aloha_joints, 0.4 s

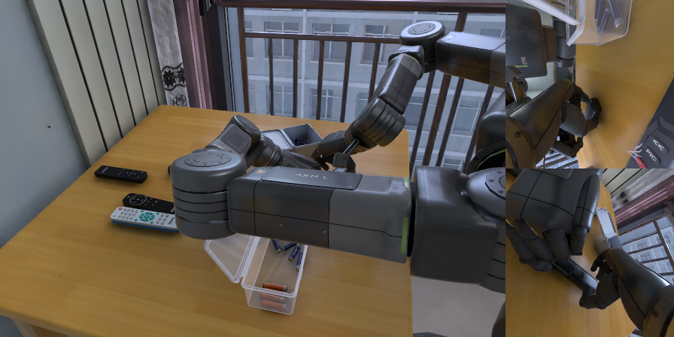R joints 95 24 -102 125 45 -104 101, 425 -82 20, 0 -24 -97, 100 -7 2, 19, tips 17 23 107, 17 71 108, 6 44 74, -10 40 66, -21 39 59. L joints 95 25 -105 80 142 -78 -157, 430 6 13, -5 -65 -76, 100 -8 0, 17, tips 13 -26 123, 14 -70 125, 7 -45 62, -10 -43 55, -22 -42 51. Torso joints 173. Base. Camera 54 589 573, 56 -59 -58, -75 -66 -5
[1.664, 0.429, -1.825, 1.402, 2.485, -1.353, -2.743, 0.18, 0.013, -0.026, 0.123, 0.014, -0.070, 0.125, 0.007, -0.045, 0.062, -0.010, -0.043, 0.055, -0.022, -0.042, 0.051, 1.665, 0.412, -1.787, 2.190, 0.779, -1.819, 1.764, 0.20, 0.017, 0.023, 0.107, 0.017, 0.071, 0.108, 0.006, 0.044, 0.074, -0.010, 0.040, 0.066, -0.021, 0.039, 0.059, 0.173, 0.000, 0.000, 0.000]

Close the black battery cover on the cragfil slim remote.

[1.657, 0.421, -1.830, 1.397, 2.480, -1.346, -2.743, 0.02, 0.021, -0.064, 0.106, 0.022, -0.029, 0.106, 0.007, -0.044, 0.063, -0.010, -0.043, 0.055, -0.022, -0.042, 0.051, 1.664, 0.397, -1.787, 2.188, 0.767, -1.829, 1.776, 0.05, 0.017, 0.033, 0.107, 0.018, 0.059, 0.108, 0.006, 0.044, 0.074, -0.010, 0.040, 0.066, -0.021, 0.039, 0.059, 0.173, 0.000, 0.000, 0.000]
